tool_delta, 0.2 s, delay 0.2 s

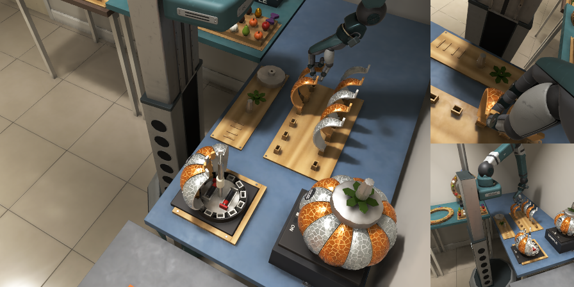R 316 803 875, 0 94 -34, -82 20 53, 0, tips 15 38 124, 17 55 125, 6 44 66. Base. Camera 978, 0 79 61, 100 0 0

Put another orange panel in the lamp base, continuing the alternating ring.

R501502500500500500500t501509497i501490496m500500497
